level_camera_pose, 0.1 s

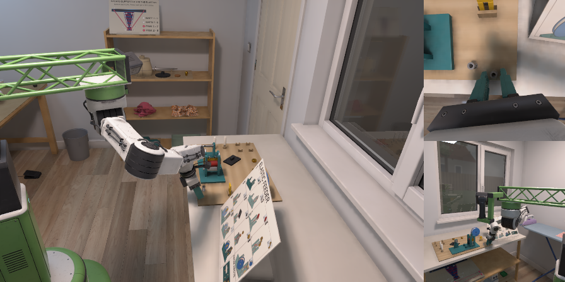R -28 827 1048, 36 93 11, 29 0 -96, 28. Base. Camera 1659, 2 47 88, 100 -3 0
R493707512536593511529500404028 B500500500

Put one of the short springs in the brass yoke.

R493708512536593511529500404008
